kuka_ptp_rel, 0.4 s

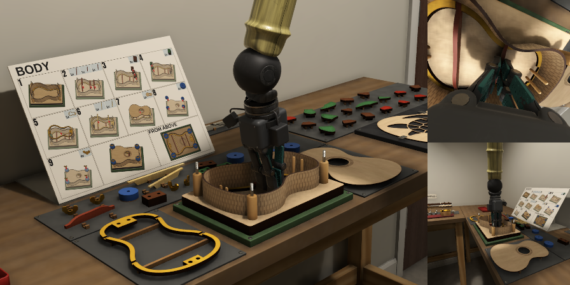R joints 136 -1 17 124 -51 -24 76, 568 -115 925, -2 -14 -99, -23 -96 14, 6. Torso joints 711. Base. Camera -68 938 1437, 56 -76 -33, -81 -58 -4

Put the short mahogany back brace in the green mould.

PTP_REL {A1 -0.11, A2 2.48, A3 -0.79, A4 1.15, A5 -1.10, A6 4.28, A7 -0.85}
GRIP(0.0)
